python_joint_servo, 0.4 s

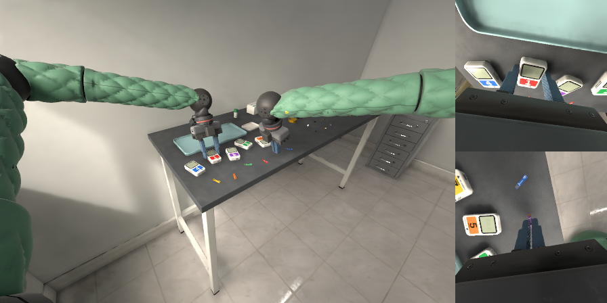R joints 108 19 -109 99 -93 84 -62, 795 32 31, 26 -22 -94, -64 -77 0, 5. L joints 118 54 -124 107 123 -73 90, 704 277 18, -23 -26 -94, 75 -67 1, 44. Torso joints 450. Camera 147 31 429, 79 26 -55, 31 -95 0
right.servo_j([1.890, 0.331, -1.902, 1.728, -1.624, 1.465, -1.076])
right.gripper.move(0.005)
left.servo_j([2.061, 0.935, -2.169, 1.874, 2.148, -1.281, 1.567])
left.gripper.move(0.044)
torso.move(0.450)

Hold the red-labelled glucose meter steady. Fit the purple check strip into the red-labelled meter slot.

right.servo_j([1.891, 0.330, -1.879, 1.811, -1.669, 1.397, -1.276])
right.gripper.move(0.000)
left.gripper.move(0.039)
